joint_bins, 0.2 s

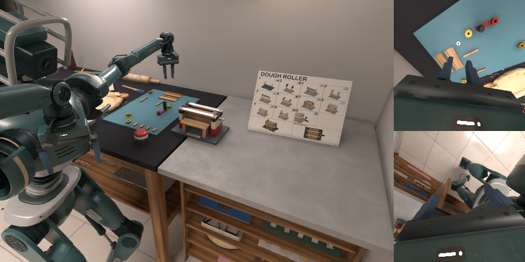R joints 152 40 -104 140 -37 77 -36, 199 -120 1133, 0 -1 -100, -84 -54 0, 110. L joints 90 96 -64 55 -106 112 -102, 222 749 1082, 0 -1 -100, -84 -54 0, 30. Torso joints 403. Base. Camera 623 -596 1573, -15 84 -52, 98 17 0

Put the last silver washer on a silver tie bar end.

128 128 128 128 128 128 128 255 128 128 128 128 128 128 128 70 128 127 130 126
